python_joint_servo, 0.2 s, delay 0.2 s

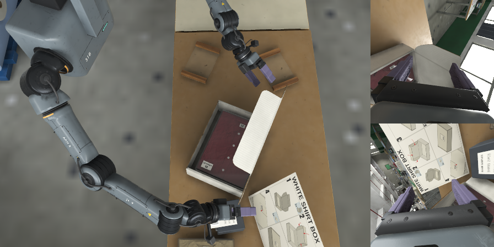R joints 47 32 -20 51 -51 -13 -47, 760 -343 278, 71 40 -57, -58 -12 -81, 94. L joints 66 49 -91 93 -10 -24 0, 678 188 265, 78 -32 -53, 52 -12 85, 94. Torso joints 545. Base. Camera 717 -582 1603, -19 34 -92, 93 37 -5
right.servo_j([0.827, 0.567, -0.352, 0.895, -0.887, -0.221, -0.822])
right.gripper.move(0.094)
left.servo_j([1.151, 0.853, -1.584, 1.615, -0.166, -0.420, 0.004])
left.gripper.move(0.094)
torso.move(0.545)
base.move(0.000, 0.000, 0.000)

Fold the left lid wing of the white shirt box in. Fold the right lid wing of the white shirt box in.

right.servo_j([0.827, 0.567, -0.352, 0.894, -0.887, -0.221, -0.823])
left.servo_j([1.246, 0.662, -1.544, 1.118, -0.345, 0.037, -0.050])
